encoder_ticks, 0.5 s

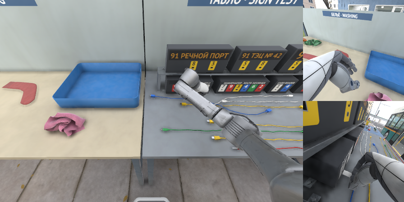R joints 46 25 -40 71 8 -104 129, 758 -312 854, 30 -1 -96, -3 -100 0, 0, tips 19 43 122, 20 58 123, 7 48 68, -11 47 60. L joints 40 131 -84 115 48 12 111, 452 642 1105, 41 -49 -77, -77 -64 0, 28, tips 15 -29 134, 25 -72 136, 6 -72 135, -11 -73 131. Torso joints 734. Base. Head 0 46. Camera 134 2 1434, 69 0 -72, 0 -100 0
2574,2337,1590,2859,2145,862,3512,0,19,43,122,20,58,123,7,48,68,-11,47,60,2499,3536,1088,3362,2594,2188,3310,28,15,-29,134,25,-72,136,6,-72,135,-11,-73,131,734,0,0,2048,2047,2570

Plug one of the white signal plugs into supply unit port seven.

2608,2318,1582,2784,2156,896,3502,0,22,75,103,26,29,101,7,48,68,-11,47,60,2493,3530,1096,3358,2591,2184,3315,28,15,-28,134,25,-73,136,6,-73,135,-11,-73,131,734,0,0,2047,2047,2570
